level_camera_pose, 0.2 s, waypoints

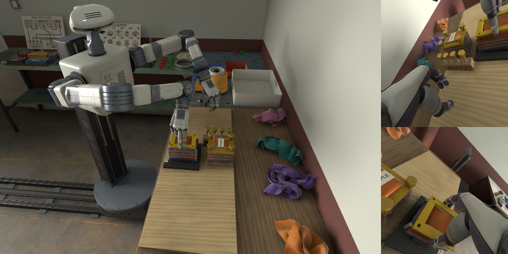R -41 681 801, -3 100 0, -11 -1 -99, 88, tips 15 -3 125, 24 100 126, 7 100 125, -10 42 56, -22 42 51. L 88 664 1039, 0 100 0, -56 0 83, 36, tips 15 -21 124, 24 -72 125, 6 -73 125, -10 -40 66, -21 -39 59. Base. Camera 807, -1 61 79, 100 2 0
R490670450497600500489499401088t500500500i500500500m500500500r500500500l500500500 L522666510500600500444500583036t500500500i500500500m500500500r500500500l500500500 B500500500

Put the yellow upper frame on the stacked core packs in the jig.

R490673451497600500489499401073t501528501i499486502m500486500r499499501
